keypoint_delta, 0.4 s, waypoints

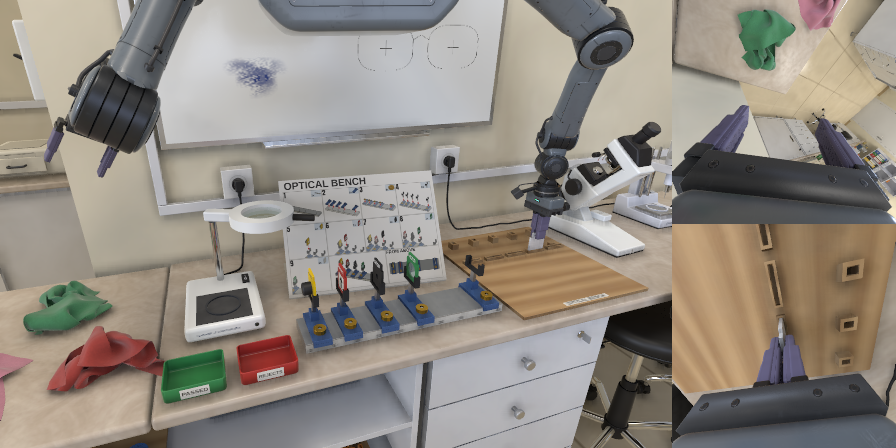R 589 496 1088, 0 100 0, -31 0 95, 7. L -583 211 883, -56 82 -8, -65 -50 -58, 94. Base. Camera 562, -1 39 92, 100 2 0

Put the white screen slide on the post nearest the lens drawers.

R499489499498500506502500493 B500500500
